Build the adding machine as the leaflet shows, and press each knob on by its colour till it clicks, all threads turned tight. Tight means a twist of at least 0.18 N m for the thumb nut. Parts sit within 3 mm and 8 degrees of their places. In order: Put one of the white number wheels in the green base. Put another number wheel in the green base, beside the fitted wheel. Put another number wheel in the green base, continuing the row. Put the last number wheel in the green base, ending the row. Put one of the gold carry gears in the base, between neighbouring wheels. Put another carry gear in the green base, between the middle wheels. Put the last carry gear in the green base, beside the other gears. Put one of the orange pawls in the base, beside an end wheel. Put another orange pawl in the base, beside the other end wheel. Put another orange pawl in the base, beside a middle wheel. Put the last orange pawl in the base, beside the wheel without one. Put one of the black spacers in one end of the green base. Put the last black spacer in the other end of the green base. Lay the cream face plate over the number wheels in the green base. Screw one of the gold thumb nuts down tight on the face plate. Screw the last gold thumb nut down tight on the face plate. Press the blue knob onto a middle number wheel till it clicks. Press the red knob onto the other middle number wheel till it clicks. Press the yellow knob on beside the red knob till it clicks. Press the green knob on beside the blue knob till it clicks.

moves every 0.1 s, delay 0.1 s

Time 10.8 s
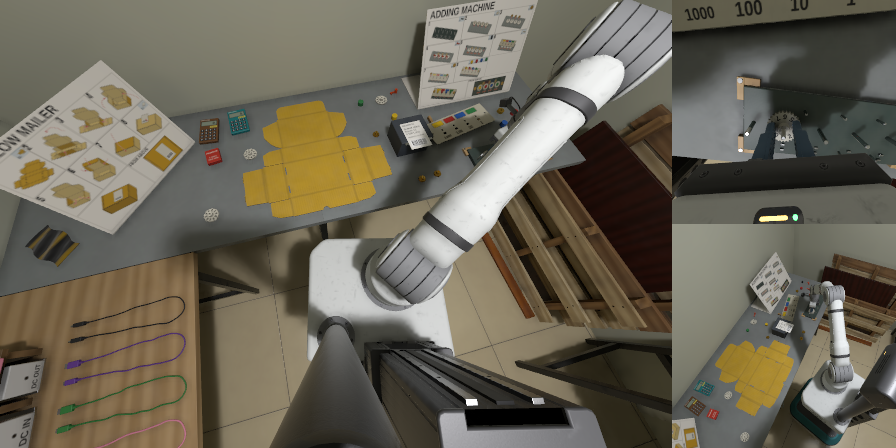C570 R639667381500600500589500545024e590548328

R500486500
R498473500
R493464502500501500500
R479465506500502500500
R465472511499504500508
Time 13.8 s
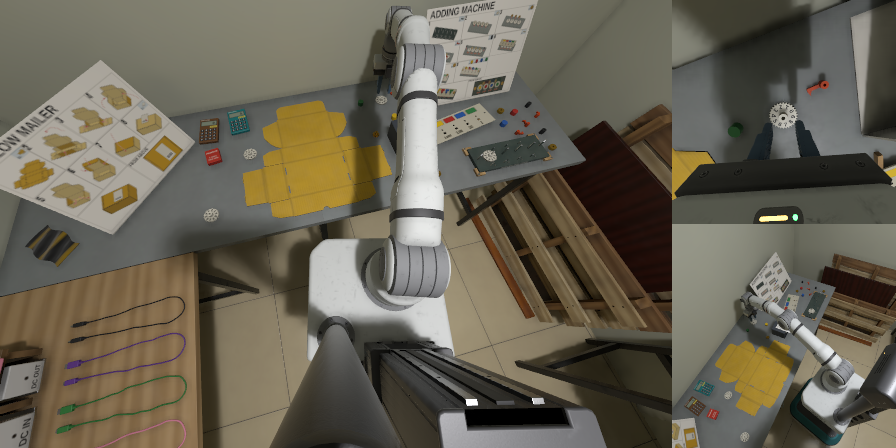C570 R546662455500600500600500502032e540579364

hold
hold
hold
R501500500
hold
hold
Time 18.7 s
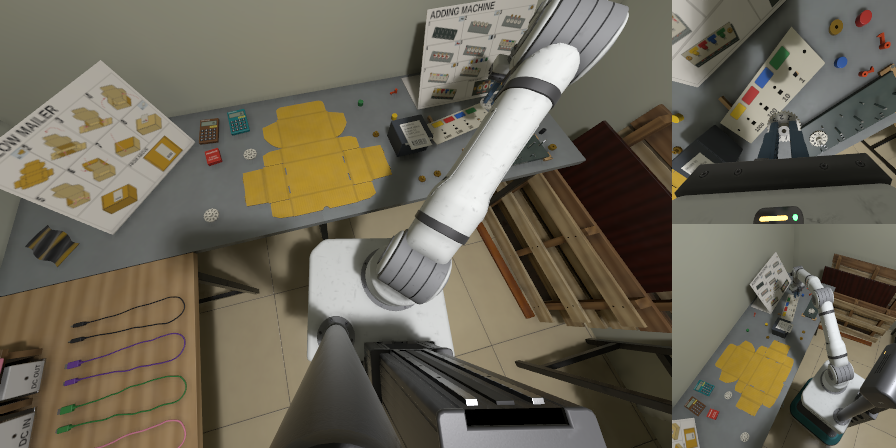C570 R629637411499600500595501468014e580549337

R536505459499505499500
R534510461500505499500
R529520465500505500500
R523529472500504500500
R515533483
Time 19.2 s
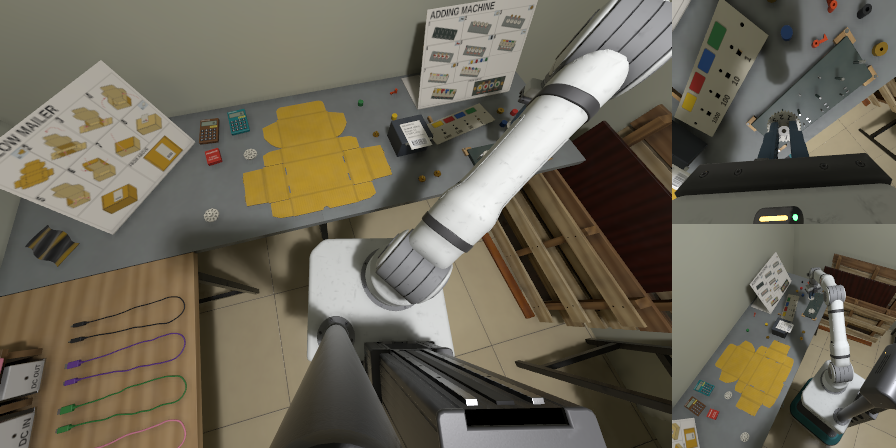C570 R648642389500600500591500459014e590546327

R507530492500501500500
R503521497
R501513499
R500506499
hold
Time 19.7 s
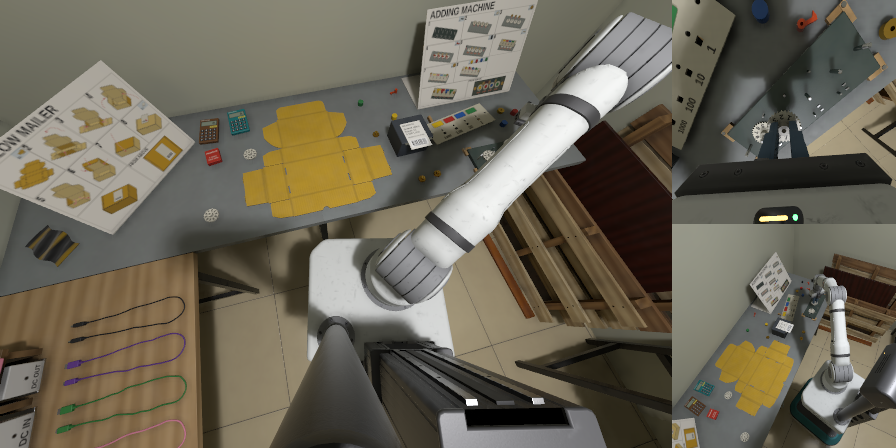C570 R652656384499600500590501457014e594551327

hold
hold
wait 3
R500502501
R500505501
R500505500
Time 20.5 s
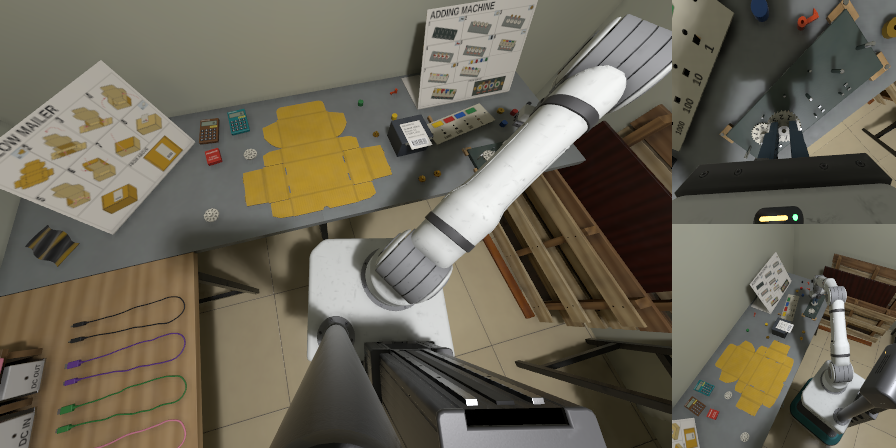C570 R652657384499600500590500457014e595552327

R500504500500500499500
R500504500
R500504500
hold
hold
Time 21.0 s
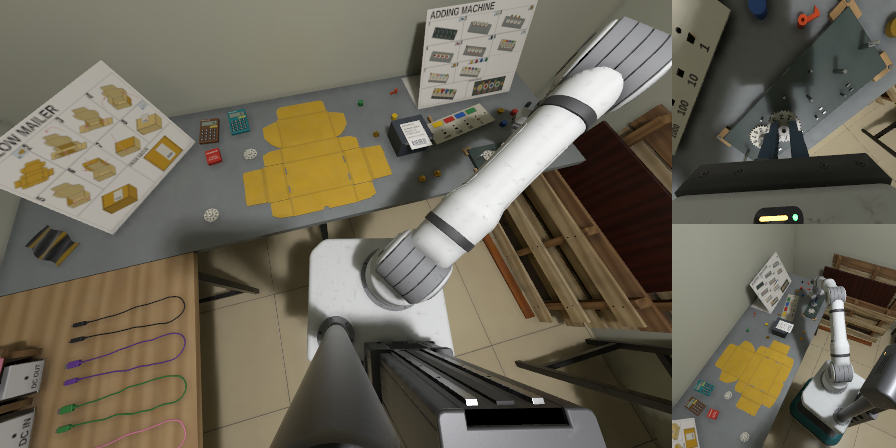C570 R652659384500600500590500457014e595552328

R500500500
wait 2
R500503500
R500508500
R500513500
R500515500
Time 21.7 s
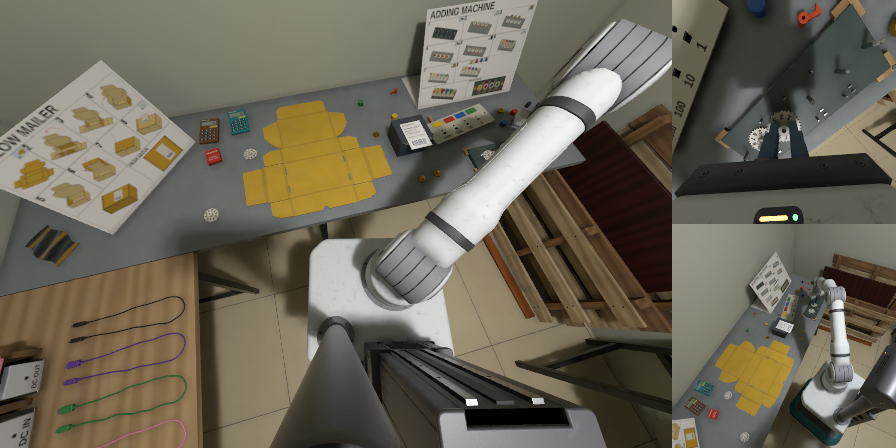C570 R653661384500600500590500457014e596554328

R500512500
R500507500500500500510
R500503500
hold
hold
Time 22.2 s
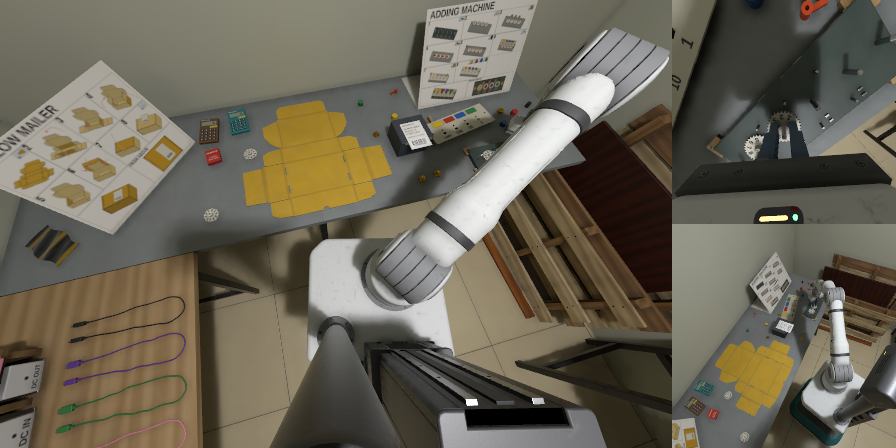C570 R652666384500600500590500457016e597556329

hold
R500500500
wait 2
R500493500
R500485500
R497472500
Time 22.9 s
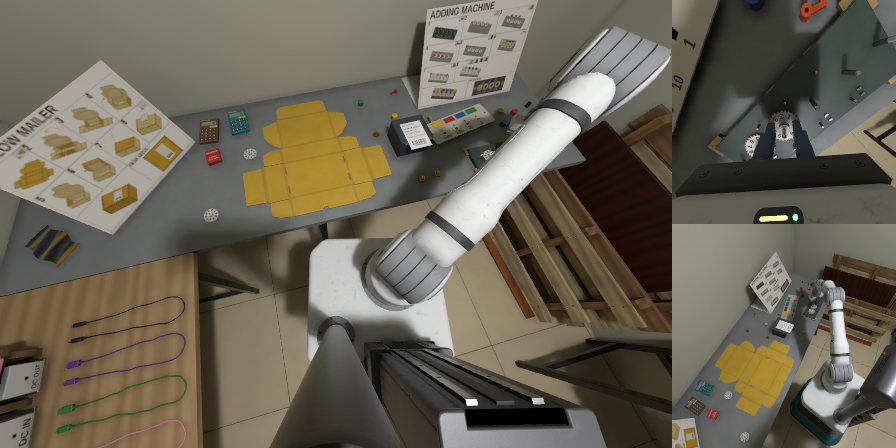C570 R652664384500600500590500457024e596555329

R492464500500499500508
R477465500500497500500
R461472500500496500500
R451482500500495500500
R448491500499494501500
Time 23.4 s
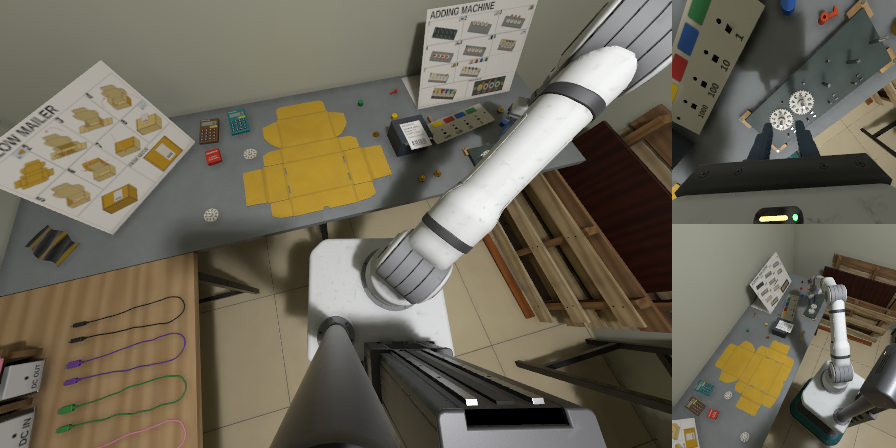C570 R640648385501600500592499461032e588543325

R447497500499494501500
R446500500500494500500
R446500500500494500500
R446500500500494501500
R446500500500494501500
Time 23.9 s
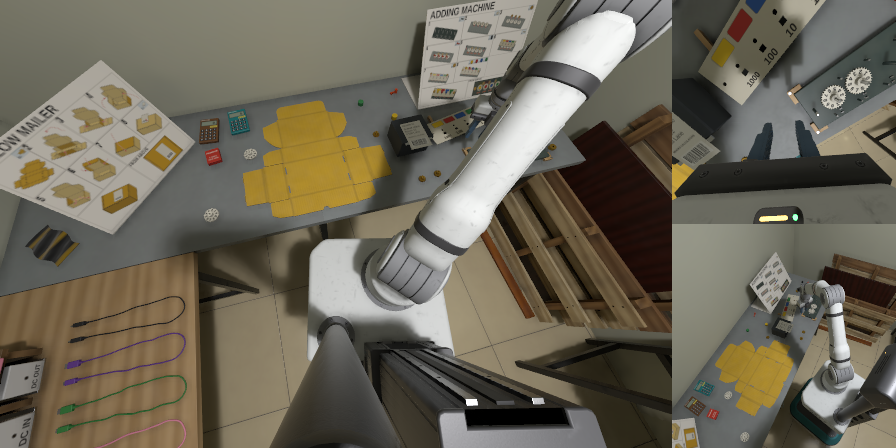C570 R611647385501600500596499472032e572531324

R446500500500494500500
R447499500500494500500
R447500500500494501500
R447500500500494501500
R447500500500494501500
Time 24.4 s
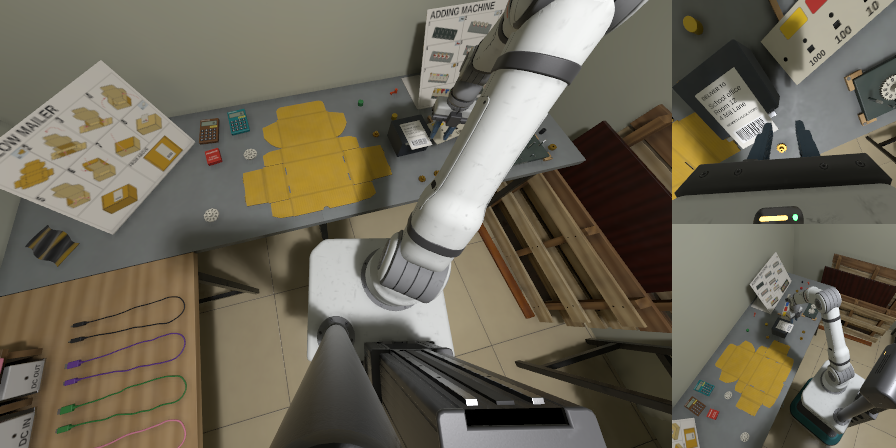C570 R581647385501600500599499483032e557525322

R446500500500494501500
R447499500500494500500
R447499500500494500500
R447500500500494501500
R447500500500494501500
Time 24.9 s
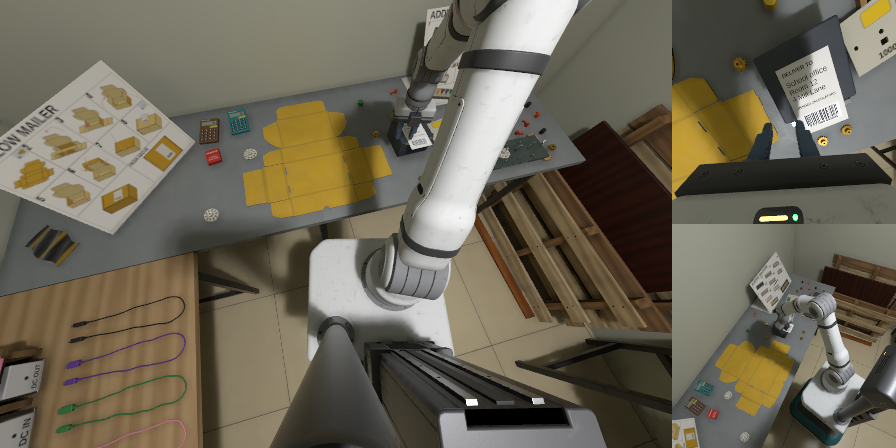C570 R552647385501600500600499494032e544521321

R446500500500494500500
R446500501500494500500
R447500501500494501500
R447500500500494501500
R447500500500494501500
